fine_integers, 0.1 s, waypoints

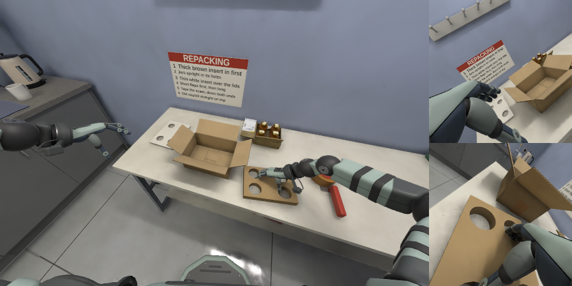R 474 -237 21, -15 9 -98, 58 82 -1, 81, tips 13 -12 102, 17 95 100, 3 90 105, -10 95 99. L 449 338 300, 10 -42 -90, -91 33 -25, 81, tips 13 10 103, 18 -89 104, 3 -89 105, -11 -90 102. Base. Head 2 46. Camera 134 4 646, 69 3 -72, 4 -100 0
47385,-23663,2114,-9009,-28326,-654,8060,1274,-1206,10175,1700,9503,9996,335,9040,10480,-1001,9474,9888,44929,33768,30003,16280,-24337,6202,8060,1260,1028,10332,1776,-8899,10427,336,-8947,10526,-1057,-9014,10209,0,0,0,388,8020

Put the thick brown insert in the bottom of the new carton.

47274,-24290,2968,-9039,-28338,-836,7778,1192,783,10561,1757,8578,10307,332,8249,10588,-1019,9283,9972,44972,33788,30064,16279,-24337,6201,8060,1259,1026,10332,1776,-8897,10428,336,-8946,10526,-1057,-9014,10208,-65,29,0,522,8096
